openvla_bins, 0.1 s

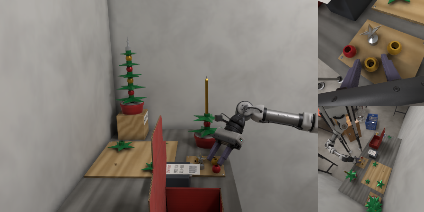R 210 200 1201, -54 81 -22, -58 -17 80, 44. Base. Camera 512, -4 -97 -24

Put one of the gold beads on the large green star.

128 128 128 128 128 128 101 128 128 128
